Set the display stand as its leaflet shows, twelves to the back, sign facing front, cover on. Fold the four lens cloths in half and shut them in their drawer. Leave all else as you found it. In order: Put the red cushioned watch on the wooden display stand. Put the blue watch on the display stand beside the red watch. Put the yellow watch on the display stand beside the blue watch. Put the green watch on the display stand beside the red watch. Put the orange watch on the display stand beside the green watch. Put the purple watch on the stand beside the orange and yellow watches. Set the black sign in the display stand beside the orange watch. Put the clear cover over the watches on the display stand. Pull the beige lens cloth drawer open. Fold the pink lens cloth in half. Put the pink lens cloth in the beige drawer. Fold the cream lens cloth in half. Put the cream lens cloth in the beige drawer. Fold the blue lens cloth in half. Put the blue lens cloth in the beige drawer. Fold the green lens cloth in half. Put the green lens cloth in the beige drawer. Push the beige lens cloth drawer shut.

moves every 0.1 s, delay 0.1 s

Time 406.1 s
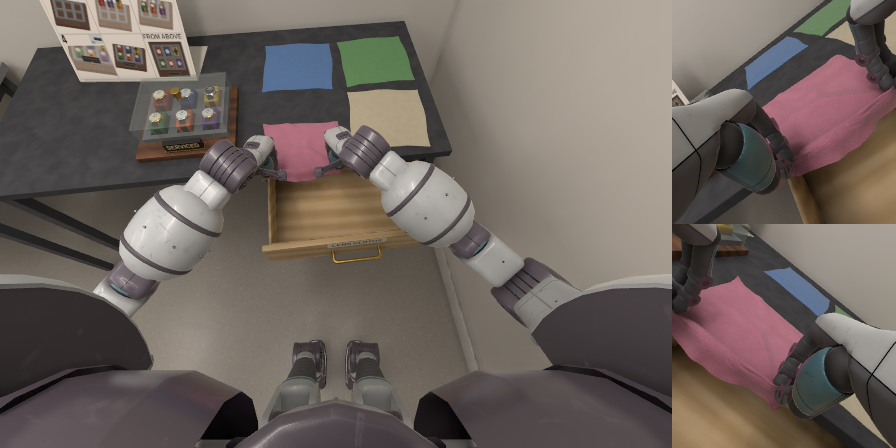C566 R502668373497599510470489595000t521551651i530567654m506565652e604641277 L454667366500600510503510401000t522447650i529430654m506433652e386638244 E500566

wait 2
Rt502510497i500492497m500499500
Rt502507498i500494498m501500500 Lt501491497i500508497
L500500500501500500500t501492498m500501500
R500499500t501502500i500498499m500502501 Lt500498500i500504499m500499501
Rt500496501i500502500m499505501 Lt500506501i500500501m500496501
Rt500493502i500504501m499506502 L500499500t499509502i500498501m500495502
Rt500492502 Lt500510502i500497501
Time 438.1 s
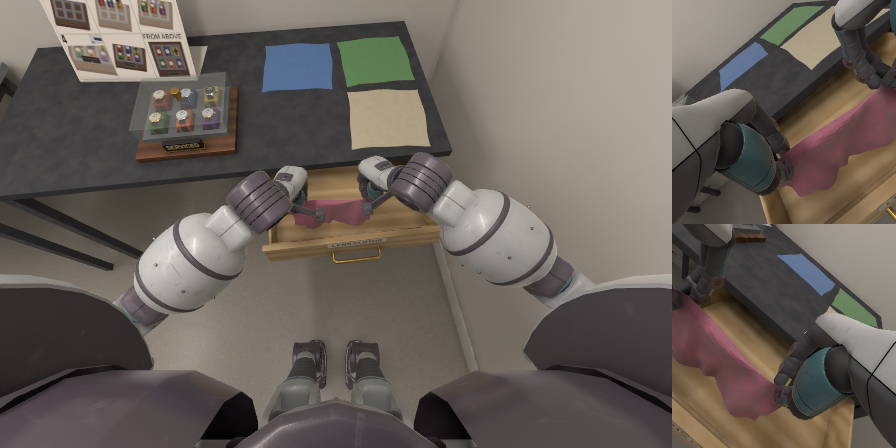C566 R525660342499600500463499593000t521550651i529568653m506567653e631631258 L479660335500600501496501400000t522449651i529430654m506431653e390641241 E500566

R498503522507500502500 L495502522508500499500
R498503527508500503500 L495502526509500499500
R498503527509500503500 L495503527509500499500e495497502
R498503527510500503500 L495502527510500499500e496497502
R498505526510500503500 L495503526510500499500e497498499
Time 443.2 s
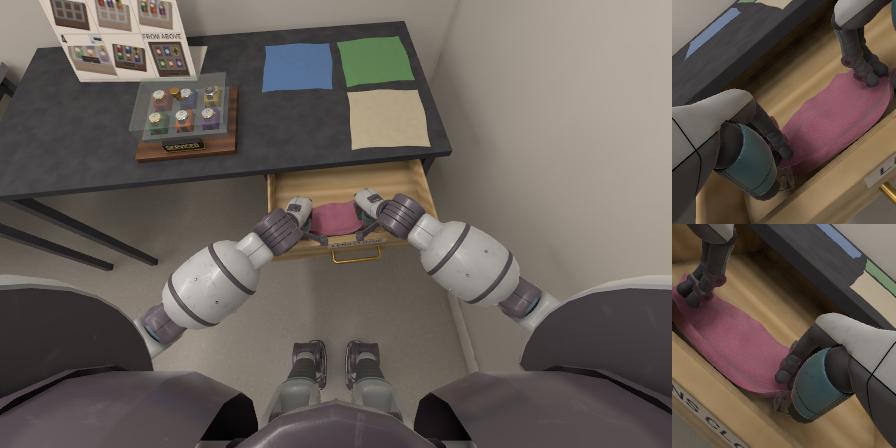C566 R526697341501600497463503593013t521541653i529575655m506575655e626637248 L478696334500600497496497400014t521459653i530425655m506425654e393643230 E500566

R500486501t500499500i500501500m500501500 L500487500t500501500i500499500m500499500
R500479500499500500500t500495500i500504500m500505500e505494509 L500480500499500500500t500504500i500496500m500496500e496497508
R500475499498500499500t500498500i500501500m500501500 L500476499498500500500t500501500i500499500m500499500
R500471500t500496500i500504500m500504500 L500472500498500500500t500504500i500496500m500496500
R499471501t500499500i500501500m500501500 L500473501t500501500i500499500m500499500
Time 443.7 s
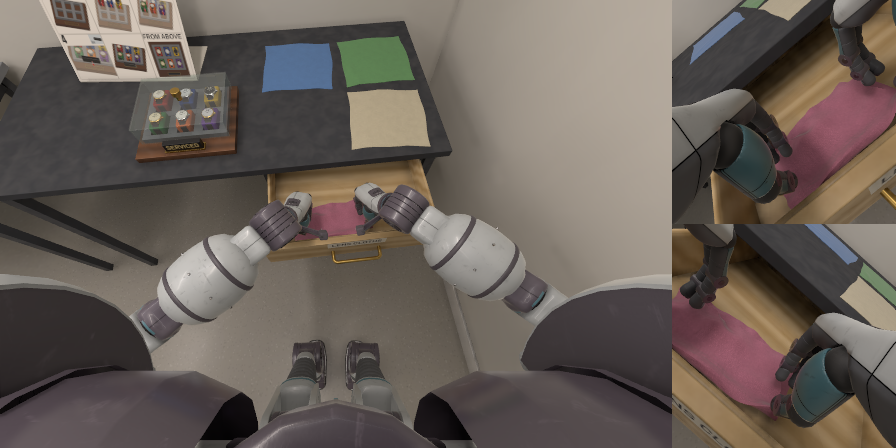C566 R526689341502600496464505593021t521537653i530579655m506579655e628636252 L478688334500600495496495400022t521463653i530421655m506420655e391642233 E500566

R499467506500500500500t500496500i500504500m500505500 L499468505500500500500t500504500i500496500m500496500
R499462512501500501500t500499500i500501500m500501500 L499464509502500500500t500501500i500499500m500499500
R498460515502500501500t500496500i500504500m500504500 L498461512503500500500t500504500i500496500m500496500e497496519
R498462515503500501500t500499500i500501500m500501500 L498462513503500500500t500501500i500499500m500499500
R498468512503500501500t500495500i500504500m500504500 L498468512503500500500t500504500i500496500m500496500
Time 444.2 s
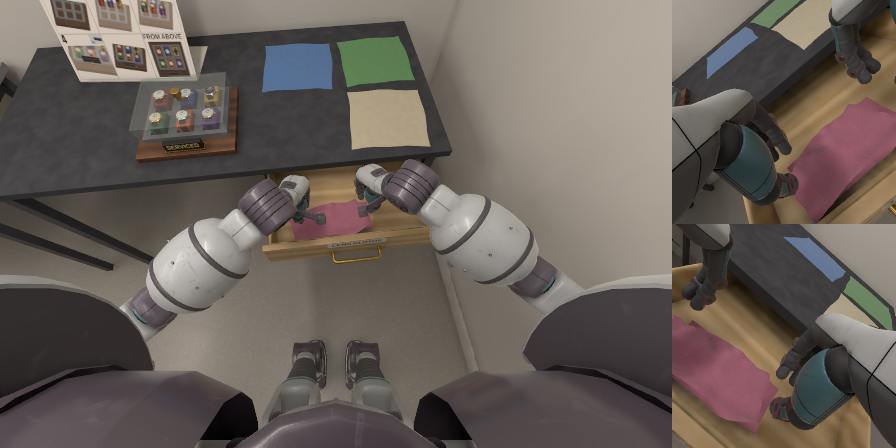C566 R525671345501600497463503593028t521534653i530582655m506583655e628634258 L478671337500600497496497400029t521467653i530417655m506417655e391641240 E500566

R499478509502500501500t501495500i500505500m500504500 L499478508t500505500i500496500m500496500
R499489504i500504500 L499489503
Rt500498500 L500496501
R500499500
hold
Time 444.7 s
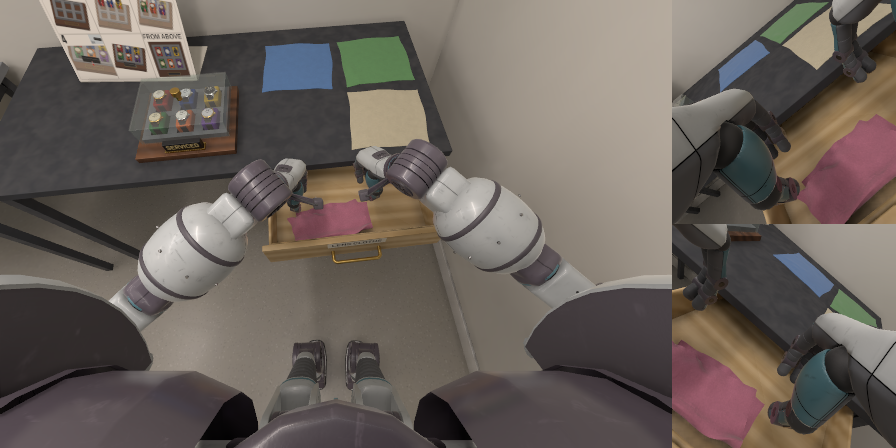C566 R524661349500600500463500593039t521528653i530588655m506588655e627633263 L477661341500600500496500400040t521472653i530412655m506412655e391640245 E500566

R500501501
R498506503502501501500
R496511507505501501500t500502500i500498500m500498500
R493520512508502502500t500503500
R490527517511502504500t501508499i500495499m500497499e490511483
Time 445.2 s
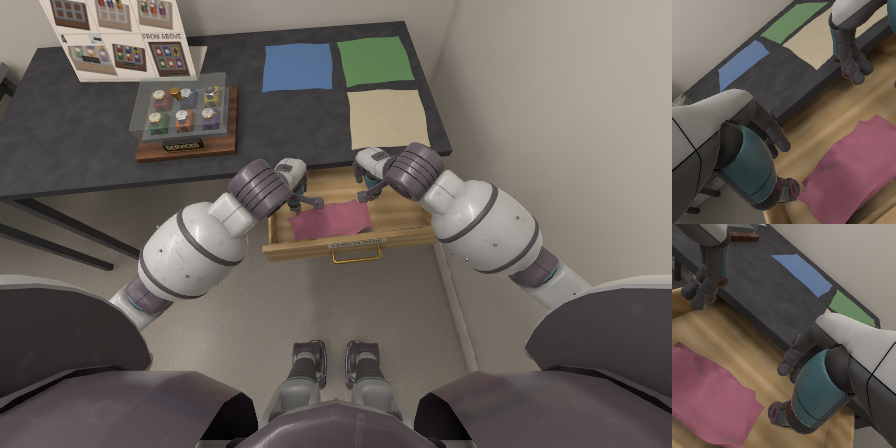C566 R524663351499600503464497593038t521528653i530587655m506587655e627634261 L477661341500600499496499400040t521472653i530412655m506412655e391641245 E500566

R488533519513503504500t500502500i500497500m500497500e487514479
R489533519514503504500t500501500i500498500m500498500
R489533517513503504500t500506499i500495499m500497499
R491531514511502503500t500501500i500498500m500498500
R494528509508501502500t500501500i500499500m500499500
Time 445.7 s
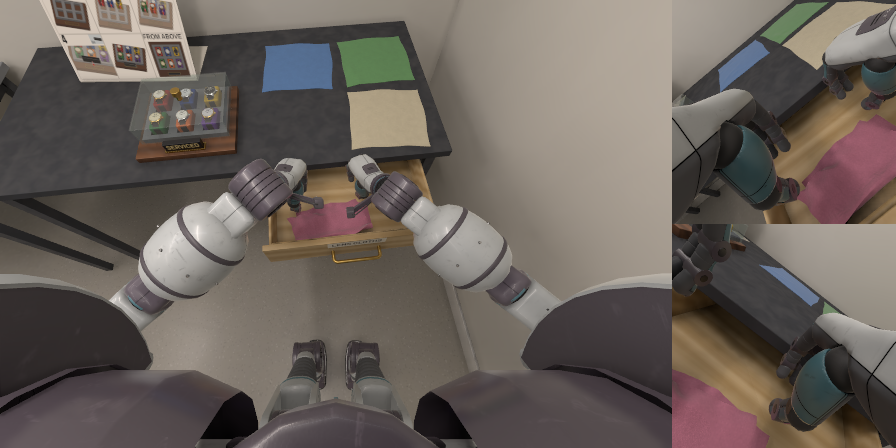C566 R517678361493597523470476592028t522534653i530582654m506583654e619641252 L477661341500600499496499400040t521472653i530412655m506412655e391641245 E500566

R498526504t500504499i500497499m500497499
R500525501t500500501i500500501m500499500
R501523500t500503500i500498500m500499500
R500517500t499497501i500502501e497502497
R500511499t500498500i500501500e499501498
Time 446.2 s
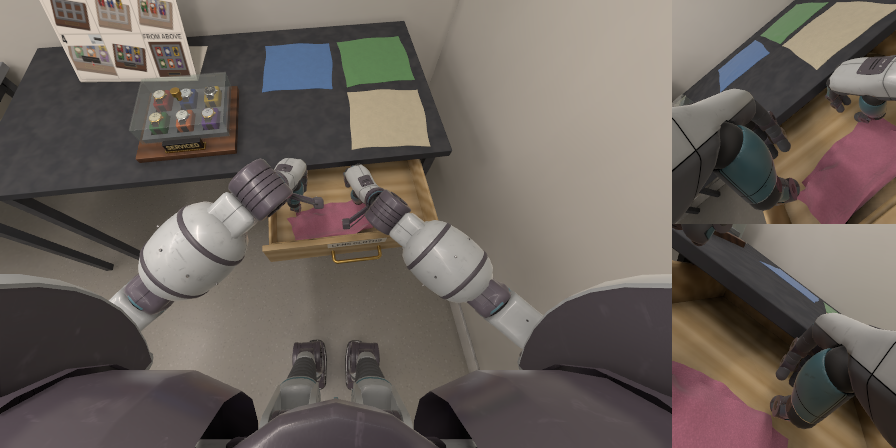C566 R516692364491595529471469591023t522537653i530580655m506581654e613645246 L477661341500600500496500400040t521472653i530412655m506412655e391641245 E500566

R500506500e499501499
Re499501499
hold
hold
R500503502
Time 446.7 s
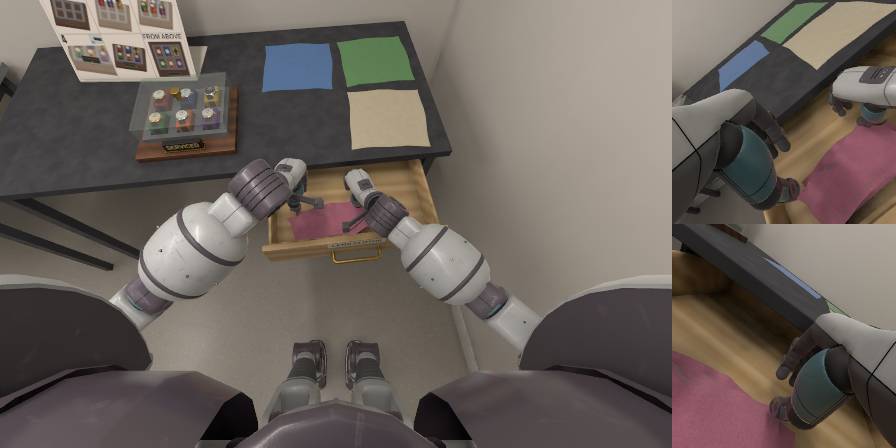C566 R516695364491595530471469591025t522535653i530581655m506581654e613645246 L477661341500600500496500400040t521472653i530412655m506412655e391641245 E500566

R499507504
R499508505
R500507503
R500505502
R500503500
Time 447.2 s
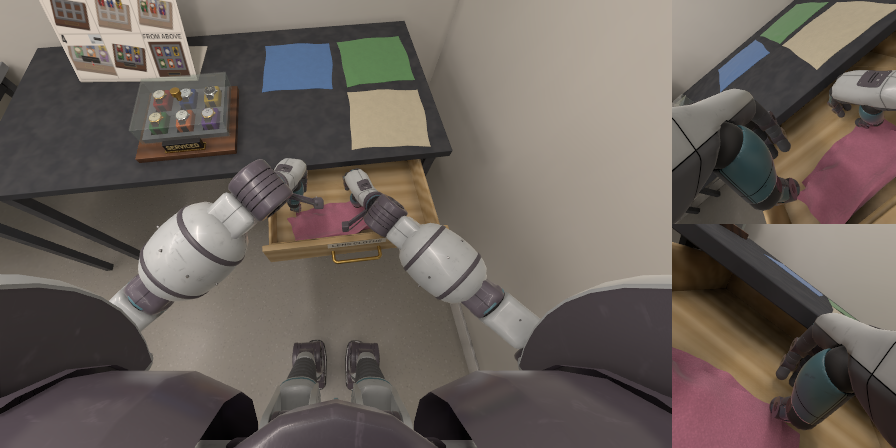C566 R516698365491595530471469591025t522535653i530581655m506581654e612646246 L477661341500600500496500400040t521472653i530412655m506412655e391641245 E500566

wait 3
R500501500t500500501
R501502500
R503501500
R506502501t499499500
R507502501
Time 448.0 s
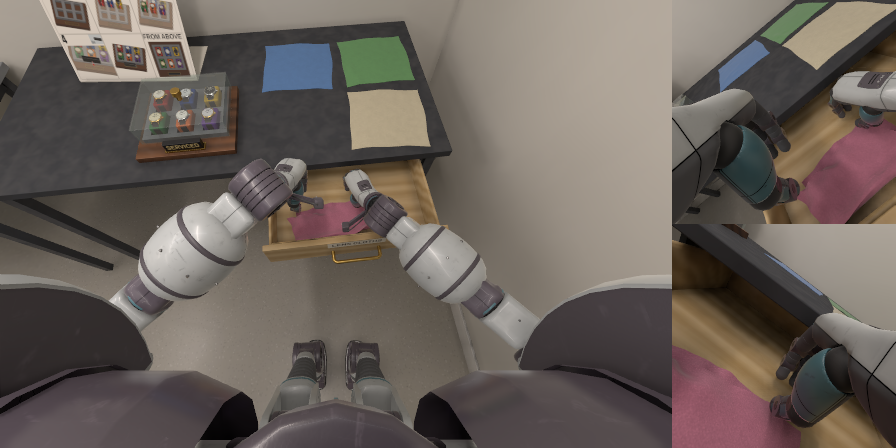C566 R516698365491595530471469591024t522536653i530581655m506581654e612646246 L477661341500600500496500400040t521472653i530412655m506412655e391641245 E500566

R508501500
R508501500t499497500
R508501500
R507501500t499497500
R507501500t499497501
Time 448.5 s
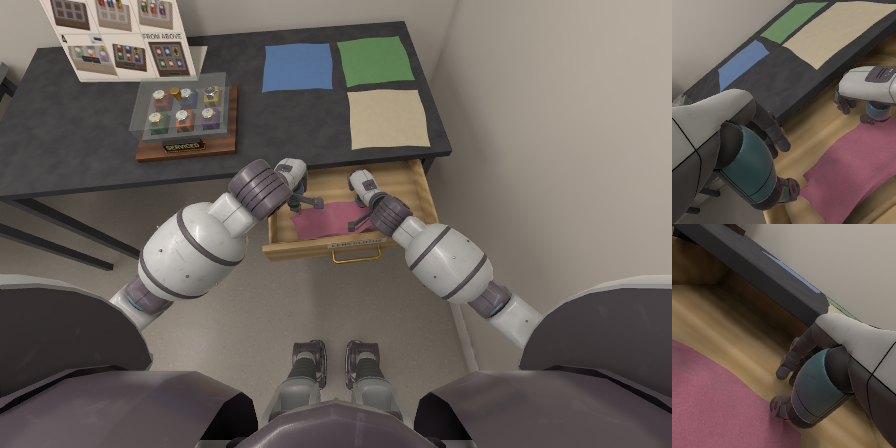C566 R520698365491595530471469591024t522536653i530581655m506581654e615645246 L477661341500600500496500400040t521472653i530412655m506412655e391641245 E500566

R506501501t499497501
R505501501t499497501
Rt499496501
hold
hold
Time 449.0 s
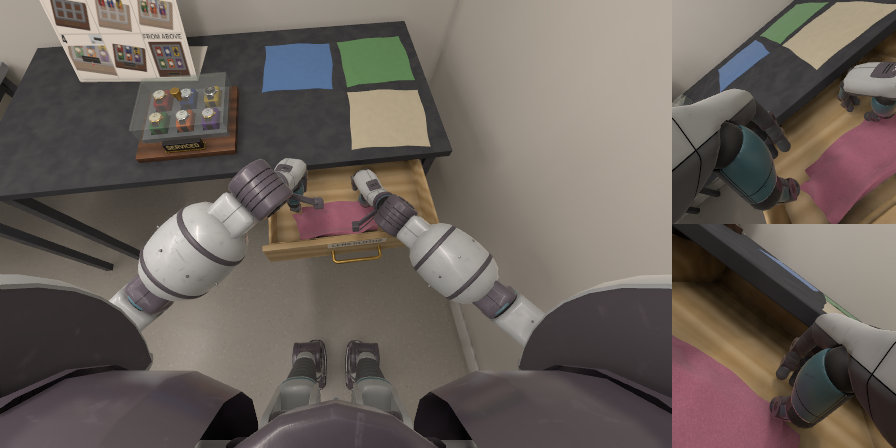C566 R522698366491595530471469591024t522536653i530581655m506581654e616644246 L477661341500600500496500400040t521472653i530412655m506412655e391641245 E500566

L500505503503500500500t501499500i500501500m500501500
L500511508505500500500t501497500i500502500m500502500
L500521514509500499500t501496500m500501500
L501528519512500499500t500492499i500505499m500502499
L501533521514500499500t500498500i500503500m500503500
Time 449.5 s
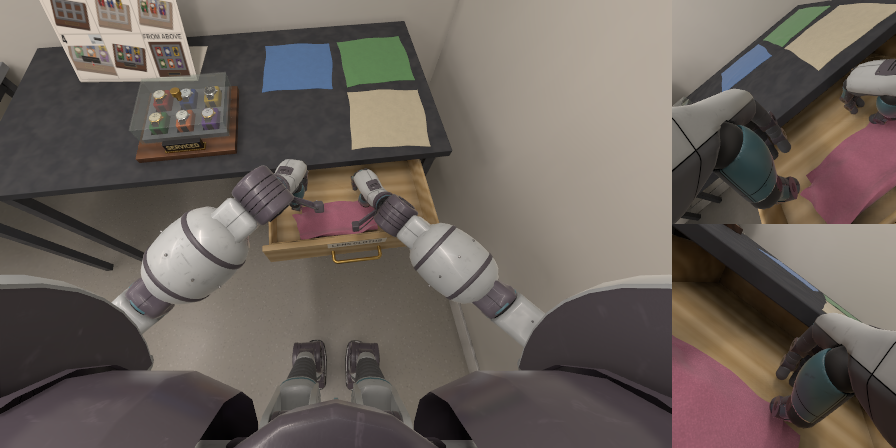C566 R522698366491595530471469591025t522536653i530581655m506581654e616644246 L477666345500600506496506400036t522470653i530414655m506413655e390641242 E500566

R501502500 L502533521514500499500t500498500i500502500m500502500
Rt498496500 L501532520513500499500t500493499i500505499m500503500e505504484
L500531517512500499500t500499500i500502500e506504486
L500528513508500499500m500501500
L501526506t500497500i500503500m500502500
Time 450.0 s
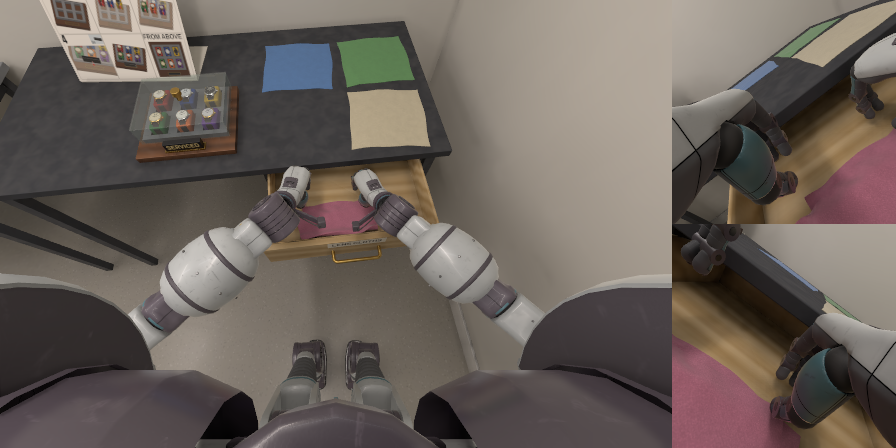C566 R522698366491595530471469591025t521535653i530581655m506581654e616644246 L477682356501596528496528404024t522463652i530420654m506417654e393643235 E500566

L500523505t500501500i500501500
Rt500496501 L499522504t500497500i500503500
L499517503t500502500i500498500
L500511502
L500506501
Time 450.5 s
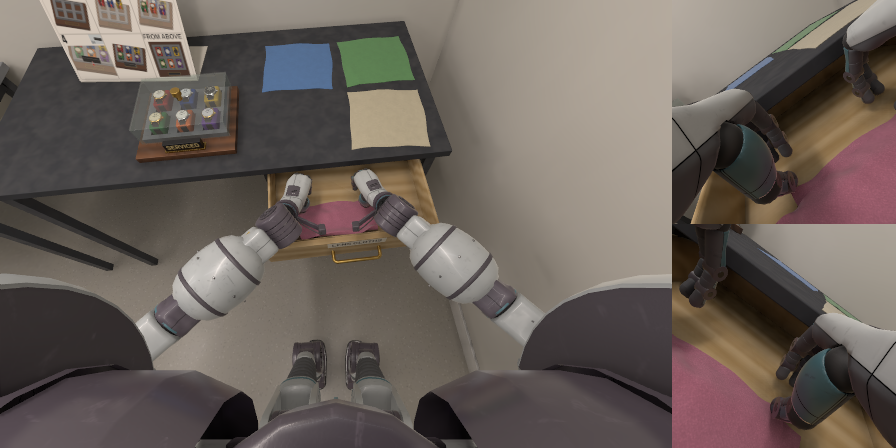C566 R522698366491595530471469591025t521535653i530581655m506581654e616644246 L477694359501595530496530405022t522463653i530421654m506419654e397645232 E500566

hold
hold
L502503500
L503507500
Rt500497501 L503508500
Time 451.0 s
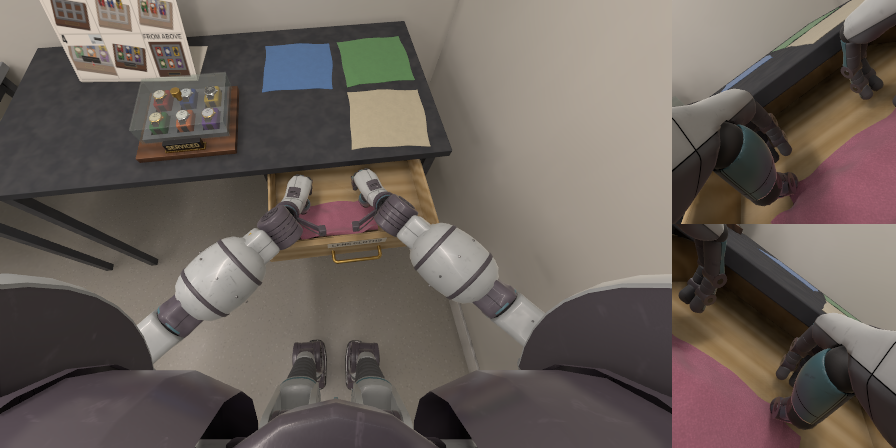C566 R522698366491595530471469591025t521535653i530581655m506581654e617644246 L478696359501595531496531405025t522464653i530419654m506419654e398646232 E500566

L501506500
L500505500
Rt500496501 L500504500
hold
L500501500
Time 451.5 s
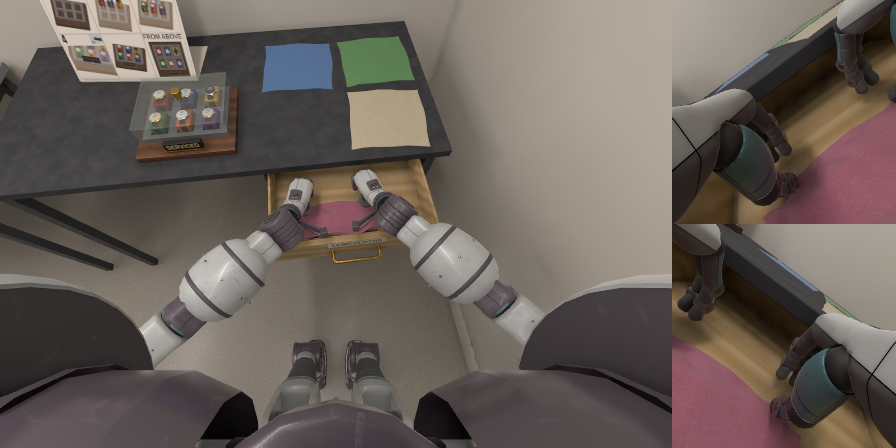C566 R522698366491595530471469591025t521535653i530581655m506581654e617644246 L478699359501595531496531405025t522464653i530419654m506419654e399646231 E500566

Le497499502
Rt501497500
Lt500501501
hold
L500501501
Rt500496501 L500503501
Lt500502500
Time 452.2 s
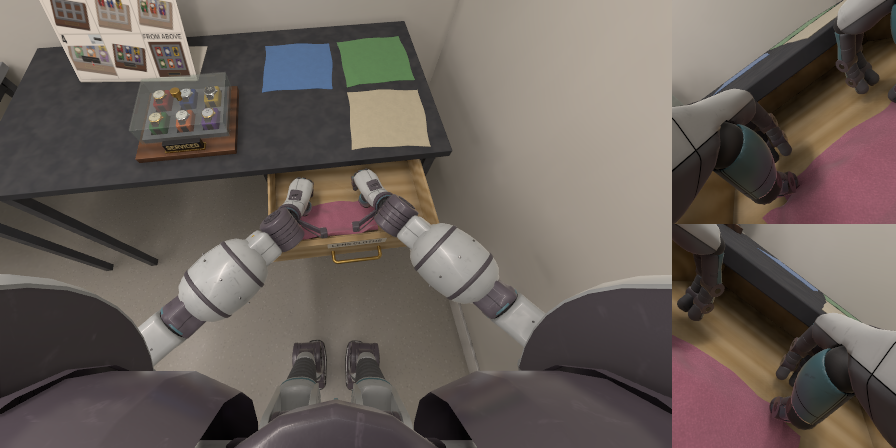C566 R522698366491595530471469591025t521535653i530581655m506581654e617644246 L478699359501595531496531405024t521464653i530419654m506419654e398646232 E500566

L499504501
hold
Lt499503501
Lt499504501
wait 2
R501501500 Lt499505501
R503501500
R505502501
R506502501t500497501
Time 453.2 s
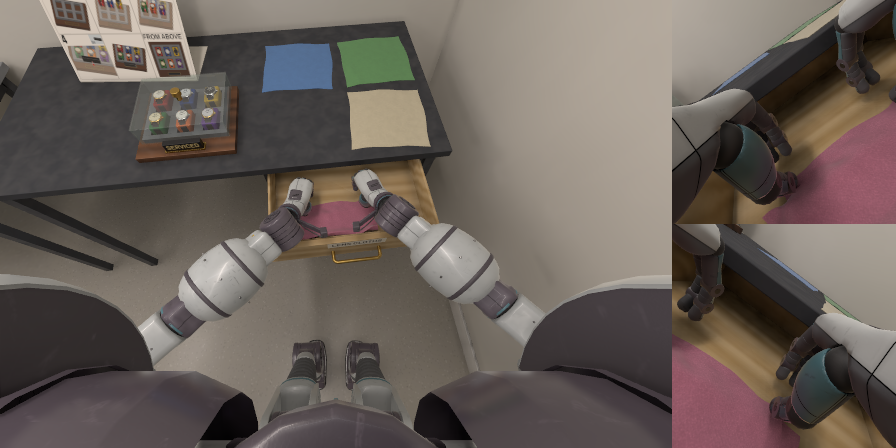C566 R523698366491595530471469591025t522535653i530581655m506581654e617643246 L478699359501595530496530405024t521464653i530419654m506419654e398646232 E500566

R507502501t499497501 Lt499506501
R507502501t498497501
R507502502t497496501e506496501
R507502502e506496501
R507502502t496496500e506496500
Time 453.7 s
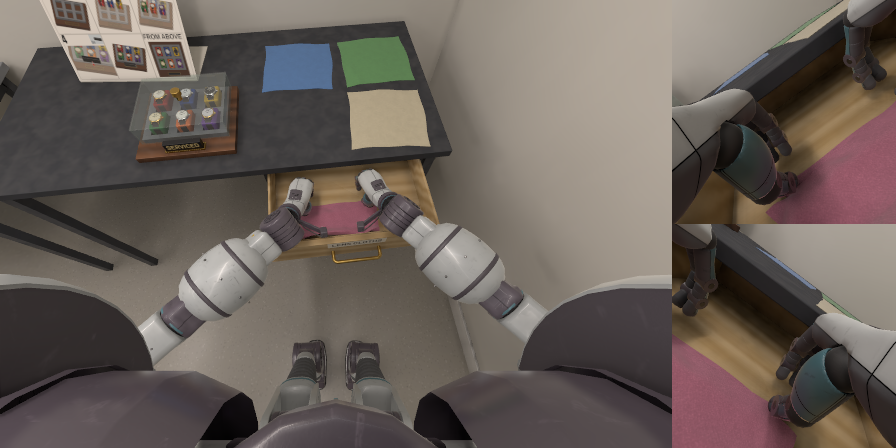C566 R526698366491595529471469591024t524536654i530581655m506581654e619642246 L478699359501595530496530405025t522464653i530419654m506419654e398646232 E500566

R507502500500500500500t496496500
R506502501 Lt498506501
R505502501t497496500
hold
hold
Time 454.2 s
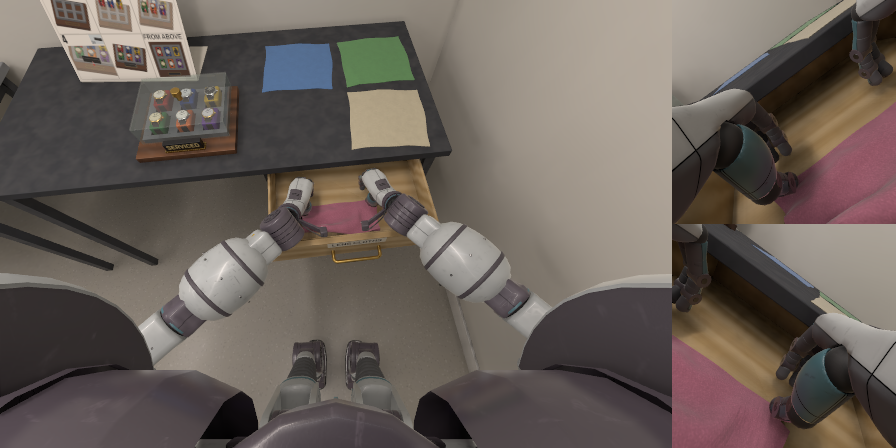C566 R528698367490595529472469591026t521535653i530581655m506581654e622641246 L478699359501595530496530405025t522464653i530419654m506419654e398646232 E500566

hold
Lt497507501
R501500500t497497501 L499503500t497507502
R501498500 L500500500
R501494500 L499496499
R500488499t499499500 L499490498
R500481496t501500500i500501500m500501501 L501482496t499504500i500499500m500499500
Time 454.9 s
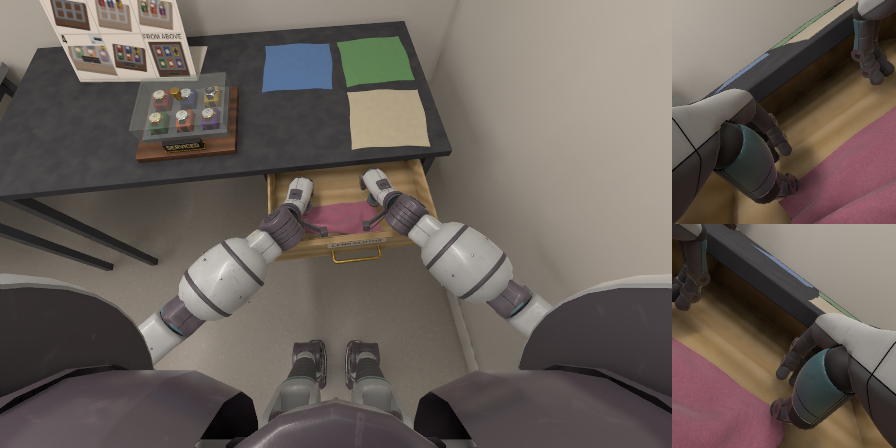C566 R529697366491595529472469591028t519532654i530581655m506581654e622640245 L478698359501595530496530405029t520468655i530419654m506419654e398646232 E500566

R501476492t502502499 L503475492t501498499
R502473490t502500499i500502500m500503500 L504472489t502497498i500498500m500498500e493497500
R502470489499500500500 L505469489499500500500
R503467491496500499500t501498500i500503500m500503500e516487511 L507466492496499500500t501500499i500497500m500497500
R505462495491500498500t501497500i500503500m500503500 L508462495492498500500t500502500i500497500m500497500
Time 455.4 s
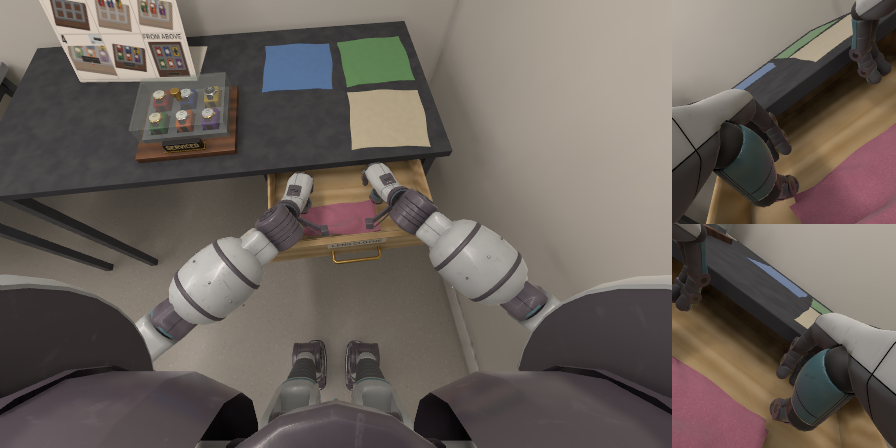C566 R530684362491595529471469591030t521533653i530583655m506583654e627637244 L479685355501595530496530405031t521468653i530417654m506417654e395645231 E500566

R507459497488500497500t501497500i500503500m500503500 L510460496488497501500t500503500i500496500m500496500
R507459497486500496500t500496500i500504500m500504500 L511459497485496501500t500504500i500496500m500496500
R506464496487500496500 L510463497487496501500e519505536
R504474497490500497500t500497500i500503500 L507472498490498501500i500498500m500498500e514502529
R502486498m500501500 L503485498494499501500
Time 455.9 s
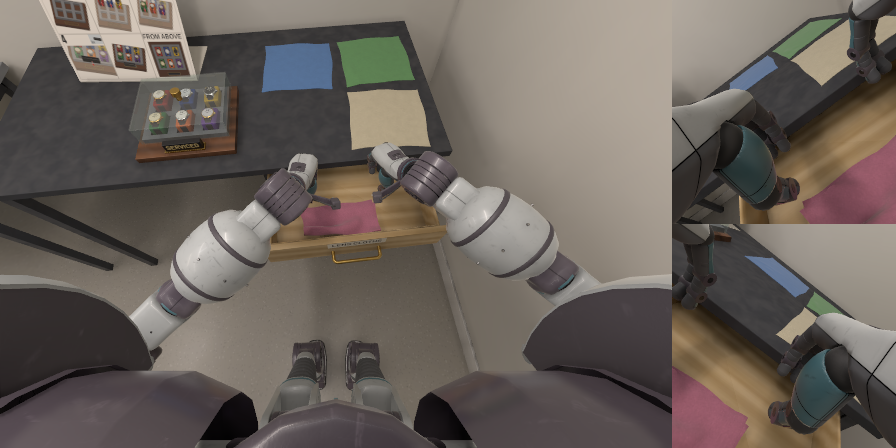C566 R533664359496599512471487595039t521528653i530588655m506588655e634629258 L484665352500599513502513401040t521472653i530412654m506412654e401647244 E500566

L501493500497499500500
R500499499499500500500
hold
hold
R501501503499500500500 L501500503
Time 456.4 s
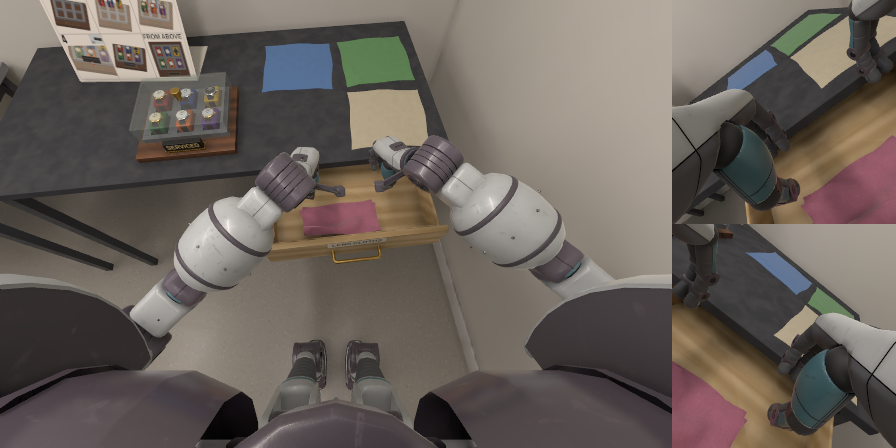C566 R534661358498600507470492595042t521527653i530590655m506589655e634628262 L485661351500600507503507400041t521473653i530411654m506411654e404647249 E500566

R502500508t500499500i500501500m500501500 L503500508t500502500i500499500m500499500
R507498520499501500500 L507498521499501500500
R512498532499502500500t500498500i500501500m500502500 L511497535t500502500i500498500m500498500
R515497543499502500500i500502500m500502500 L514497546498502500500t501502500i500498500m500498500
R517497547498502500500e496492528 L516498549498502500500i500498500m500498500e521495543
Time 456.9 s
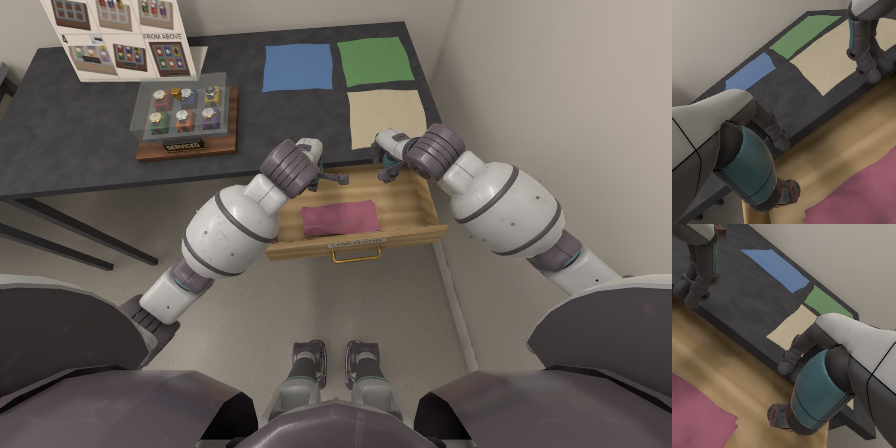C566 R536660366498600506472494596044t521526653i530590655m506590655e633627267 L488660360500600506502506400044t521474653i530410654m506410654e408647257 E500566

R518496547498502500500t500498500i500502500m500502500 L517496549499502500500t500502500i500498500m500498500
R519497545499502499500 L517497548499502500500t500502500
R520500542500502499500t500498500i500501500m500502500 L519500545t500502500i500499500m500499500
R523502540500502500500i500501500 L522502542500501499500t500502500i500498500m500498500
R525505538500502500500t500498501i500501500 L524505539500501499500i500499500
